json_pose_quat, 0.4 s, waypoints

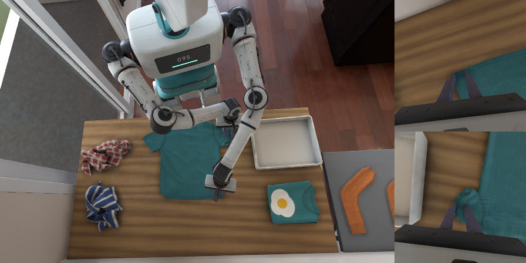R 358 132 816, 16 -4 -99, -23 -97 0, 27. L 634 -10 817, 28 -14 -95, -43 -90 0, 30. Base. Camera 645 -39 1899, -31 2 -95, 27 96 -7
{"right": {"position": [0.358, 0.132, 0.816], "rotation": [0.011, 0.990, -0.116, 0.084], "gripper": 0.027}, "left": {"position": [0.634, -0.010, 0.817], "rotation": [0.036, 0.963, -0.220, 0.153], "gripper": 0.030}, "base": [0.000, 0.000, 0.000]}

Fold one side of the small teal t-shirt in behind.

{"right": {"position": [0.358, 0.128, 0.815], "rotation": [0.013, 0.989, -0.116, 0.088], "gripper": 0.014}, "left": {"position": [0.632, -0.013, 0.816], "rotation": [0.036, 0.963, -0.218, 0.153], "gripper": 0.010}}
